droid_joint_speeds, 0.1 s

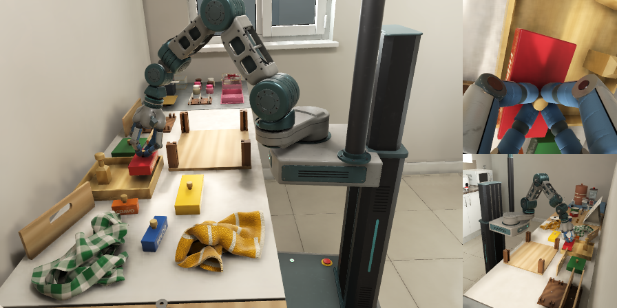R joints -52 72 26 109 -15 29 11, 597 61 94, 30 13 -95, 89 -38 23, 12, tips 0 -15 155, 15 0 156, 0 15 155, -15 0 156. Torso joints 589. Base. Camera 153 1075 575, 13 -89 -43, -99 -12 -4

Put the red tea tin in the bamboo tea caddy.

[-0.01, 0.05, 0.10, 0.08, 0.01, -0.17, -0.09, 1.00, 0.000, 0.000, 0.000, 0.000, 0.000, 0.000, 0.000, 0.000, 0.000, 0.000, 0.000, 0.000, 0.000, 0.000, 0.000, 0.00]
